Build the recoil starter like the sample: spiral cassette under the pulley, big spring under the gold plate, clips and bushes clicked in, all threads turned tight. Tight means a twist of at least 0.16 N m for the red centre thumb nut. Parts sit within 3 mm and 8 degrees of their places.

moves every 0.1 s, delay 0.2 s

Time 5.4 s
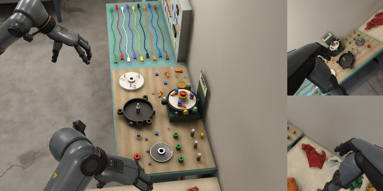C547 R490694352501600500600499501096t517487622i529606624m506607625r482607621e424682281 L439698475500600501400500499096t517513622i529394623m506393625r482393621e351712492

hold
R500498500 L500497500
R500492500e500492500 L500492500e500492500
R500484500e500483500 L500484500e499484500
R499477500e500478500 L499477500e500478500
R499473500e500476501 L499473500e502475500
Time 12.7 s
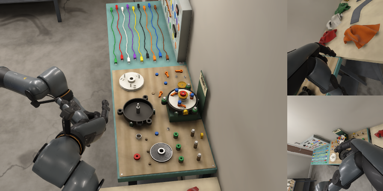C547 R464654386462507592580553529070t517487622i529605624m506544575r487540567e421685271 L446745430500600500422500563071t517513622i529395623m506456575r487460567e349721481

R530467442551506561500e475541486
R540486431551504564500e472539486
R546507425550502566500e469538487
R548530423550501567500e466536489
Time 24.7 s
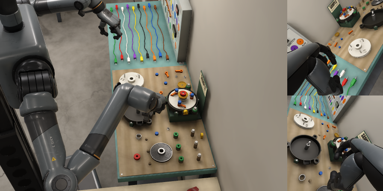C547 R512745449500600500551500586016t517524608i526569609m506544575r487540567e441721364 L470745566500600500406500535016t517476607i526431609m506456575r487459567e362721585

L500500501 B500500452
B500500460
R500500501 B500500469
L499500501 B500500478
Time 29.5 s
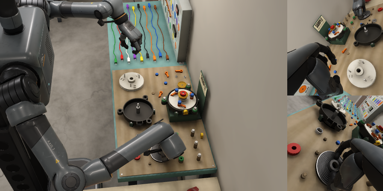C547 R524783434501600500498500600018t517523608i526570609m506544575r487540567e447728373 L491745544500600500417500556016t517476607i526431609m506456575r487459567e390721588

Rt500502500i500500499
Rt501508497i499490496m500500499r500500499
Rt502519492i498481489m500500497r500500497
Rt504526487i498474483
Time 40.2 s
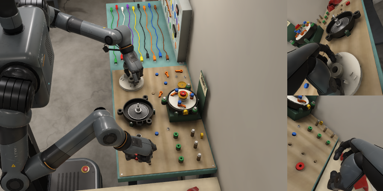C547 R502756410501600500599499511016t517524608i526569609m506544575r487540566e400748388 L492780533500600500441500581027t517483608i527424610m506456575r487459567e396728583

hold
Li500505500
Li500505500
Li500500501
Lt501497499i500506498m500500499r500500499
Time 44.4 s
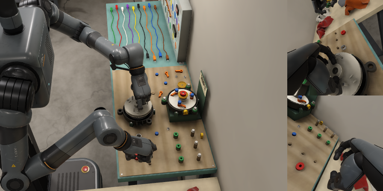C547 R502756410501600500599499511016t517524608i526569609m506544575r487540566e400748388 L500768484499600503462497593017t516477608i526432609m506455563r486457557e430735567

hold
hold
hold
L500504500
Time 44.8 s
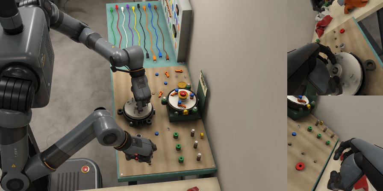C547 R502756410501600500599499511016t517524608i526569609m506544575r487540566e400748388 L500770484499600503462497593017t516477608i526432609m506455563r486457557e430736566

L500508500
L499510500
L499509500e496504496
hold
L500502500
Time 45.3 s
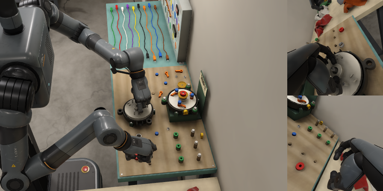C547 R502756410501600500599499511016t517524608i526569609m506544575r487540566e400748388 L500773484499600503462497593017t516477608i526432609m506455563r486457557e429737566

hold
hold
Lt505485494i499514493
Lt502495498i500505498
Lt500501500i500499500
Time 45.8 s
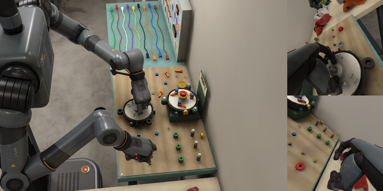C547 R502756410501600500599499511016t517524608i526569609m506544575r487540566e400748388 L500774484499600503462497593016t516476608i526431610m506455563r486457557e428737565

Lt500501500
Lt499502500i500498500
L500501501t500503500i500498500
Lt500503500i500498500
Li500498500
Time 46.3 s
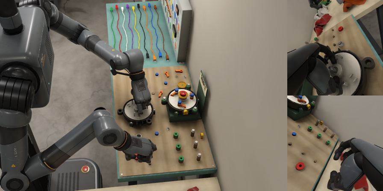C547 R502756410501600500599499511016t517524608i526569609m506544575r487540566e400748388 L500775484499600503462497593019t516478608i526430610m506455563r486457557e428737565

R501500501500499500500t500503500i500497500 L500499500t500500501
R508502506498495499500t501504499i500496499 L500493500t500499500m500500501
R518503513496489498500t501513495i499488494m500500498r500500498 L500485501500499500500m500501505r500501505
R529506521494481497500t500501499i500498499m500501500r500500501 L499476510500495500500t501500499i500501499m500502507
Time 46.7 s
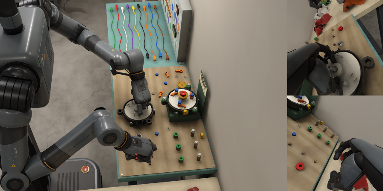C547 R502756411501600500599499512015t517524608i526568609m506544575r487540566e400748388 L500775485499600503462497593023t516480608i526427610m506455563r486457557e428737565

R537508527492475496500t500508497i499491497m500500498r500500499 L497470520500490500500t501500500m500501508r500501505
R542508531491472494500t499495502i500505503m500500501r500500501 L494473529500485500500t501500500m500500506r500501505
R543508533491470493500 L493480535500482500500m500499504r500501505
R543509533492470492500r500500501 L493485537500481500500
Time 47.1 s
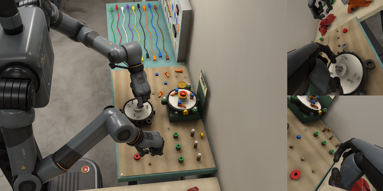C547 R514758418506599492593498537004t518531606i525561607m506544574r487540566e412747384 L499765489500600503455497589021t517480608i526428609m506457570r487459561e427736569

R543510532493470491500 L493488537500480500500
R543511531495470490500 L493491536500481500500m500500501
R543512530496470489500 L493492537500481500500
R543512530497470489500 L493493537500481500500
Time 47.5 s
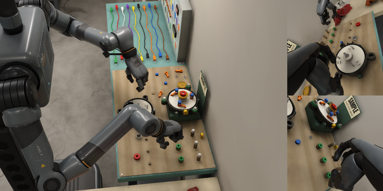C547 R533762432522596484568496573010t517528607i526565609m506544575r487540567e432743382 L496758504499600502432498574021t517479608i526428609m506456574r487460566e415734576

R542513529498471488500e538486512 L493495537500481500500e469499504
R541514528499472488500e537486517 L493496537500481500500
R536515526500474490500 L493497537500481500500
R526514519501481493500 L493497537500480500500
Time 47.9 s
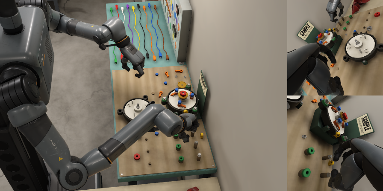C547 R552767445542591492530494595010t517528607i526565609m506544575r487540567e449736385 L493755520499600501414499552021t517479608i526428609m506456575r487460566e401733579

R515513511501489496500 L493498537501480500500
R506508505 L492498536501481499500
R501503501501499499500 L492500536500481499500
R499500500 L492502535500482500500
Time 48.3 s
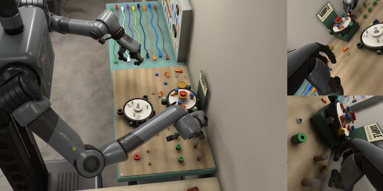C547 R564773453551586505502493600010t517528607i526565609m506544575r487540567e460731392 L490754536499600501403499525021t517479608i526428609m506456575r487460566e389732579

L493503532501483500500
L496505525501487500500
L497506517500491500500
L498504509
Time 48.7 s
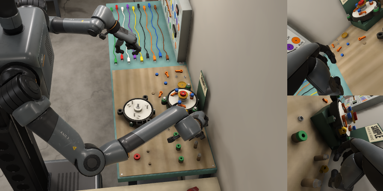C547 R564773453552585506501492600010t517528607i526565609m506544575r487540567e460731393 L487754550500600501400500498021t517479608i526428609m506456575r487460566e380732576

hold
L500500500501500500500
hold
hold
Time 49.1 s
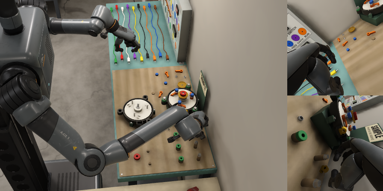C547 R565774453552585506501492600010t517528607i526565609m506544575r487540567e460731393 L486756555501600500401501490021t517479608i526428609m506456575r487460566e377732575

R504506500
R508512499
R507517500
R502519500
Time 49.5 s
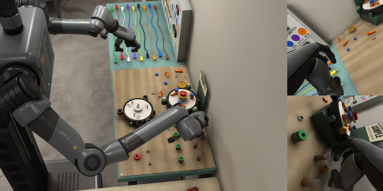C547 R565774453552585506501492600010t517528607i526565609m506544575r487540567e461731393 L486756555500600501401501490021t517479608i526428609m506456575r487460566e377732575

R500512500
hold
hold
R499500500
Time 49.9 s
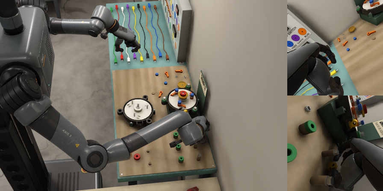C547 R567781453552585506501492600010t517528607i526565609m506544575r487540567e462731396 L486756555500600501401501490021t517479608i526428609m506456575r487460566e377732575

Rt501502500i500498500
Rt500505500i499495500
hold
Rt500503500i500495500
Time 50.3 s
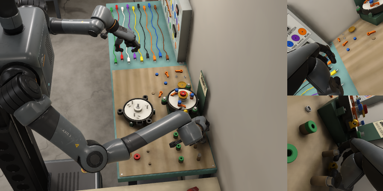C547 R567781453552585506501492600009t517528607i526564609m506544575r487540567e462731396 L486756555500600501401501490021t517479608i526428609m506456575r487460566e377732575

Ri499495500
Rt501498500i500499500
Rt501501498i500498498m500500498r500500498
Rt501504497i500497497m500500497r500500497
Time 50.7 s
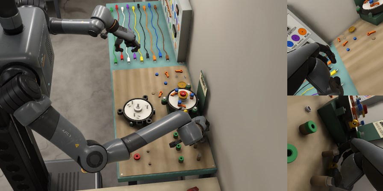C547 R567781453552585506501492600003t517531608i525559609m506544575r487540567e462731396 L486756555500600501401501490021t517479608i526428609m506456575r487460566e377732575

Ri500497498
Rt501506499i500495499m500500497r500500497
Rm500500497r500500497
Rm500500497
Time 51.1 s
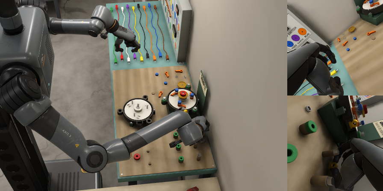C547 R567781453552585506501492600003t517531607i525558608m506544572r487540564e462731396 L486756555500600501401501490021t517479608i526428609m506456575r487460566e377732575

Rt501506498m500500497r500500497
R500500500i500495497m500500497
R500494500
R500488500m500500497r500501498
R501481500
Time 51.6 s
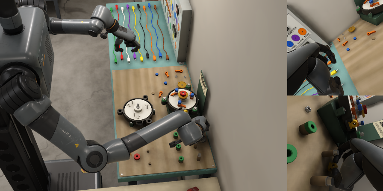C547 R567781453552585506501492600003t517531608i525558609m506544567r487540560e462731396 L486756555501600501401501490021t517479608i526428609m506456575r487460566e377732575

R499477499
R491479497m500501498r500501498
R481484494
R469492489r500501499 L500499499
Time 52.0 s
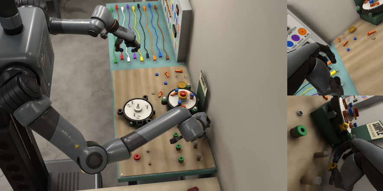C547 R567775453552585506501492600003t517531608i525558609m506544565r487541558e462730394 L486756555500600501401501490021t517479608i526428609m506456575r487460566e377732575

R460497487t501506497
R455503485r500501500
R454506485
R454510486
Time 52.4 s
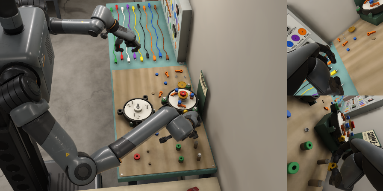C547 R554769449552585506501492600003t517531608i525558609m506545563r486542556e452733384 L486755555500600501401501490021t517479608i526428609m506456575r487460566e378732575

R455512486
R460514487
R466515489
R478515493t501505498
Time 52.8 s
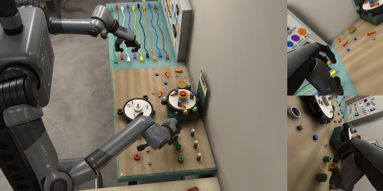C547 R535773443552585506501492600003t517532607i525558609m506545563r486543556e434736374 L486755555500600501401501490021t517479608i526428609m506456575r487460566e378732575

R489513496t501503499i500497499m500500501e488503500
R496508499t501502499m500499502r500499502
Rm500499503
Rr500499503
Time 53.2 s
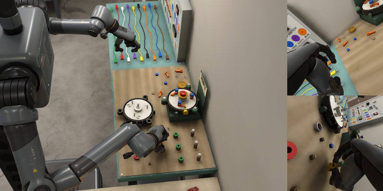C547 R524779440552585507500492600003t517532607i525558609m506545563r486543556e424737370 L486755555501600501401501490021t517479608i526428609m506456575r487460566e378732575

Ri500498499m500500502
R500501500
R501503499503500503500t501503499
R501504499505500504500
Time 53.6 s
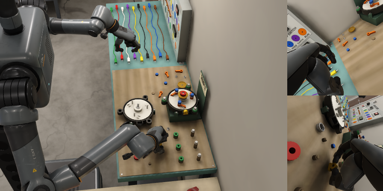C547 R524780440552585507500492600003t517531607i525558609m506544567r487542560e423737371 L486755555500600501401501490021t517479608i526428609m506456575r487460566e378732575

R501503499504500503500t501504499i500496499
Ri500496498r500500499
R500500500m500500499
Rt501505498
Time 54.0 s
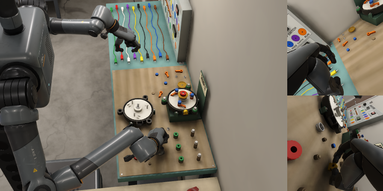C547 R524781439548587511501487599003t517531608i525558609m506544567r487542560e424737370 L486755555500600501401501490021t517479608i526428609m506456575r487460566e378732575

Rt501504499i500497499
Rt500501500i500499500
Rt500499500i500501500m500500501
Rt500498500i500502500
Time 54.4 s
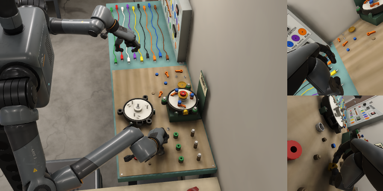C547 R524781440548587511501487599003t517531608i525558609m506544566r487542559e424737371 L486755555500600501401501490021t517479608i526428609m506456575r487460566e378732575

Rt500497500i500502500
Rt500497500i500503500
Rt500496500i500506500m500500502r500500502
Rt500499500i500505500m500500504r500499505
Rm500500505r500499505
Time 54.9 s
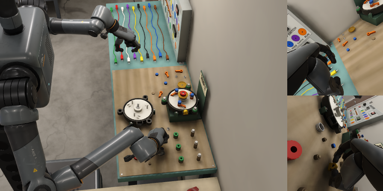C547 R524781439548587511501487599007t517529608i525560609m506544567r487542559e424737370 L486755555500600501401501490021t517479608i526428609m506456575r487460566e378732575

Rt501501500m500500505r500499505
R500499500m500500504
R500495500r500500502
R500490500
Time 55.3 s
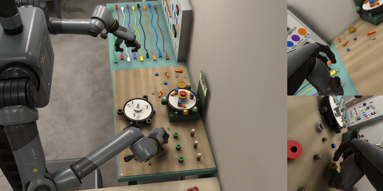C547 R524781439548587511501487599010t517527608i526565610m506544572r487541564e424737371 L486755555500600501401501490021t517479608i526428609m506456575r487460566e378732575

R500488500r500500501
R500489500
R500493499
hold
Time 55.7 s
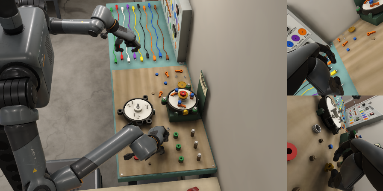C547 R524778440548587511501487599010t517528608i526565610m506544574r487541566e425736370 L486755555500600501401501490021t517479608i526428609m506456575r487460566e378732575

R500500500
hold
R500500500500501500500t500502500i500498500
R500498500500507502500t500502499i500497498
R500497501499514505500t500502500i500498500
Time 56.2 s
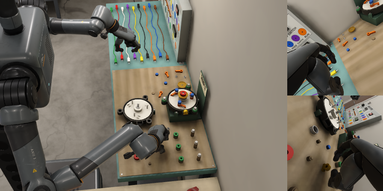C547 R524776439548587511501487599010t517528608i526565610m506544574r487540567e425736369 L486755555500600501401501490021t517479608i526428609m506456575r487460566e378732575

R500496501499523508500t500501499i500498499
R500495501500531510500t500503499i500497499m500500498r500500498e488522528
R500495501501536511500t499500500i500501500m500500501r500499500e488526538
R501496501503538511500t500499501m500500501r500500501
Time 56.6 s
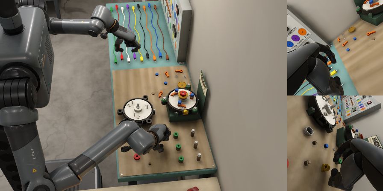C547 R524775439543590501521488597007t517530607i525563609m506544574r487540567e423739373 L486755555500600501401501490021t517479608i526428609m506456575r487460566e378732575

R501496500504538511500i500502501r500500501
R501497499505538510500
R501497498507538509500
R501497498508538508500
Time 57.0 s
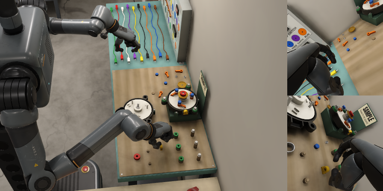C547 R524774439524596488570492571007t517530608i525563609m506544575r487540567e419749389 L486755555500600501401501490021t517479608i526428609m506456575r487460566e378732575

R500497498509536507500e503505525
R500498499509533505500e506501511
R500499498507527503500e506500501
R500499498505519502500e506499497
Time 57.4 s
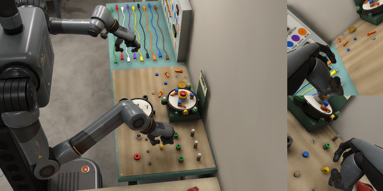C547 R523773438506600492597496523007t517529608i525563609m506544575r487540567e419753404 L486755555500600501401501490021t517479608i526428609m506456575r487460566e378732575

R500500499503509501500
R500500500
hold
hold
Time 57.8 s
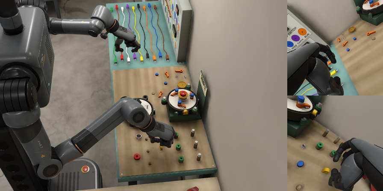C547 R523772438501600500600499494007t517529608i525563609m506544575r487540567e420753403 L486755555500600501401501490021t517479608i526428609m506456575r487460566e378732575

R501511499
R501522499
R501521499500499500500
R500514500
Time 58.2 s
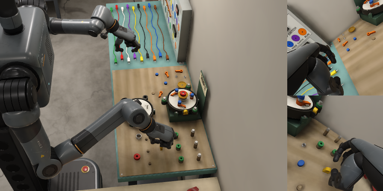C547 R523776438501600500600499494007t517529608i525563609m506544575r487540567e420753403 L486755555501600501401501490021t517479608i526428609m506456575r487460566e378732575

R499507500
hold
R500500500
Rt500504500i500497500
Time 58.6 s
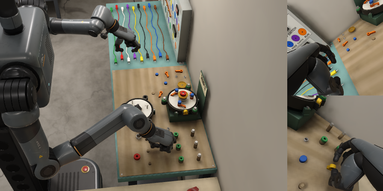C547 R523781438501600500600499495007t517529608i525563609m506544575r487540567e418753403 L486755555500600501401501490021t517479608i526428609m506456575r487460566e378732575

Rt500506500i500495500
Ri500495500
Ri500495500
Rt500502500i500495500
Rt500502500i500495500
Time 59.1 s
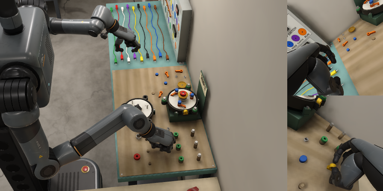C547 R523781438501600500600499495001t517534608i525559609m506544575r487540567e418753403 L486755555500600501401501490021t517479608i526428609m506456575r487460566e378732575

Rt500500499i500499499
Rt501503497i500497497m500500498r500500498
Rt501506496i500495496m500500497r500500497
Rr500500497
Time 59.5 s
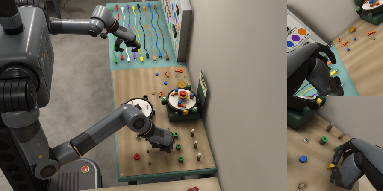C547 R523781438501600500600499495000t517535608i525555609m506544575r487540567e418753403 L486755555500600501401501490021t517479608i526428609m506456575r487460566e378732575

Rt501507497i499493497m500500497r500500497
Rm500500497r500500497
Rm500500497r500500497
Rm500500497r500500497
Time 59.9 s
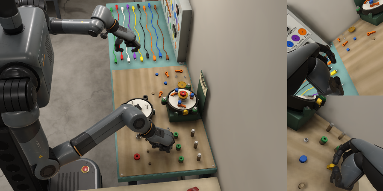C547 R523781438501600500600499495000t517536607i525555608m506544572r487540563e418753403 L486755555500600501401501490021t517479608i526428609m506456575r487460566e378732575

hold
R500500500m500500497r500501497
R500494500
R499487501499499500500m500500497
